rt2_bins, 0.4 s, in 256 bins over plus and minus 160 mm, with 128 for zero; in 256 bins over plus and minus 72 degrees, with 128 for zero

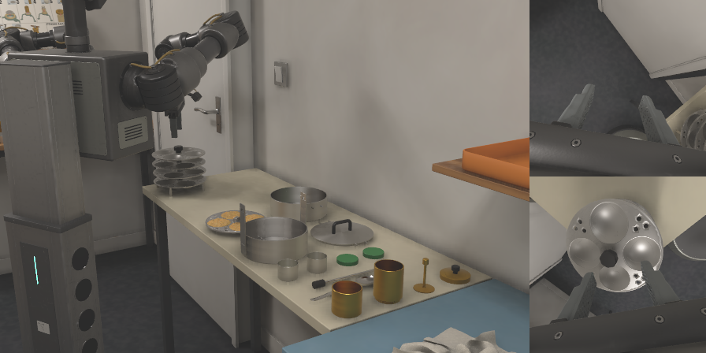R 480 7 1023, 17 11 -98, -90 -39 -20, 60. L 540 394 1078, 42 6 -91, 14 -99 0, 60. Base. Camera -1203 -1270 1455, 84 47 -28, 48 -88 -1

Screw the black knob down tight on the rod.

0 111 117 142 137 115 127 116 128 128 128 128 128 128 116 128 128 128
